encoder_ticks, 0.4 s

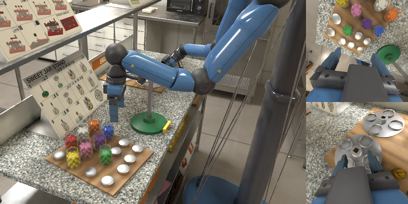R joints 53 9 67 56 -77 -97, 474 -439 914, 70 41 -59, 50 -86 0, 62. L joints 10 25 89 0 -114 -10, 563 301 1068, 0 0 -100, 0 -100 0, 94. Torso joints 845. Base. Camera 359 1175 1623, 7 -87 -50, -99 -11 4
2651,2153,2810,2684,1177,940,62,2162,2329,3066,2048,748,1934,94,845,0,0,2048

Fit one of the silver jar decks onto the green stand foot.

2630,2162,2779,2689,1206,934,62,2162,2330,3066,2048,749,1934,94,845,0,0,2048
